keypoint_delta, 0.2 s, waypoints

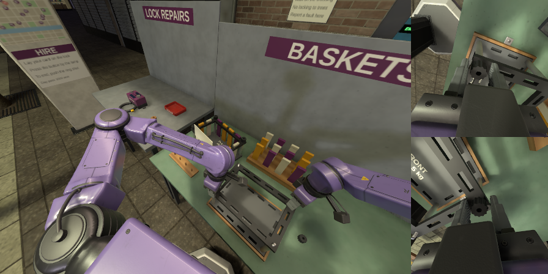R 340 541 190, 0 100 0, 90 0 45, 38. L 39 542 242, 0 100 0, 55 0 83, 38. Base. Camera 1505, 0 71 71, 100 0 0

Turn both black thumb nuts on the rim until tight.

R500500500533501472469501529 L500500500456500508544500492 B501500500
